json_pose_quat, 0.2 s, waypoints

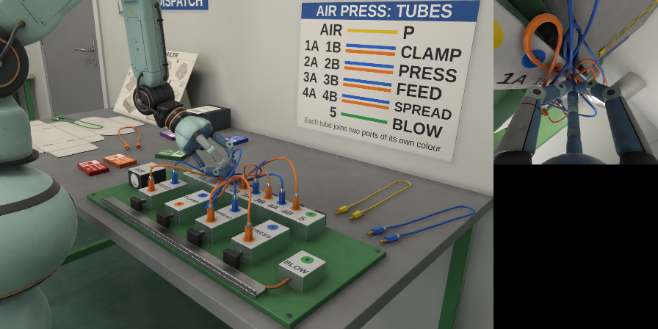R 349 -242 75, 2 -84 -54, 23 -52 82, 7, tips 0 -15 147, 9 3 144, -10 0 145. Base. Camera -382 -778 406, 78 52 -34, 55 -83 0
{"arm": {"position": [0.349, -0.242, 0.075], "rotation": [0.478, 0.871, 0.105, -0.045], "gripper": 0.007, "thumb": [0.000, -0.015, 0.147], "index": [0.009, 0.003, 0.144], "middle": [-0.010, 0.000, 0.145]}, "base": [0.000, 0.000, 0.000]}

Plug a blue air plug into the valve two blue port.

{"arm": {"position": [0.349, -0.246, 0.071], "rotation": [0.478, 0.871, 0.105, -0.044], "gripper": 0.000, "index": [-0.004, 0.000, 0.136], "middle": [0.004, 0.001, 0.139]}}
